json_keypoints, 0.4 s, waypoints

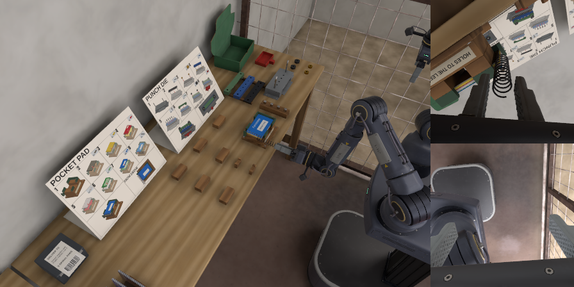R 201 -326 353, 0 0 -100, 0 -100 0, 110. L 573 66 67, 100 1 0, -1 79 61, 29. Base. Camera 342 1005 1196, 32 -55 -77, -86 -50 0
{"right": {"points": [200.9, -326.6, 472.8, 200.7, -261.4, 352.9, 200.7, -391.4, 352.7]}, "left": {"points": [453.2, 64.5, 67.8, 573.0, 85.3, 82.1, 573.3, 46.5, 52.4]}, "base": [0.0, 0.0, 0.000]}

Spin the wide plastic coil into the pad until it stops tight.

{"right": {"points": [201.1, -326.2, 472.9, 200.9, -261.2, 352.9, 200.8, -391.2, 352.8]}, "left": {"points": [453.7, 65.3, 67.2, 573.6, 89.1, 59.5, 573.8, 42.4, 74.0]}, "base": [0.1, 0.1, 0.000]}
